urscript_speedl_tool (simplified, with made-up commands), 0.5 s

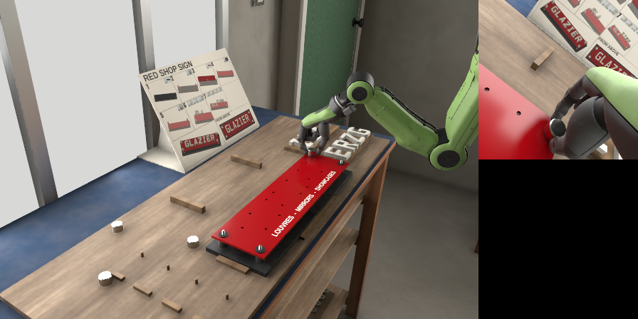R 211 512 1068, 0 100 0, -89 0 46, 7, tips 9 32 124, 20 63 125, 7 45 70, -10 41 62. Base. Camera 579, 0 45 89, 100 -1 0

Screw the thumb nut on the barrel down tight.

speedl(in_tool([0.000, 0.000, 0.000, 0.00, 0.00, 0.00]), a=5)
rq_move(215)
set_thumb([-0.007, -0.036, 0.009])
set_index([-0.005, 0.035, 0.008])
set_middle([0.000, 0.000, 0.000])
set_ring([0.000, 0.000, 0.000])
set_base([0.000, 0.000, 0.000])
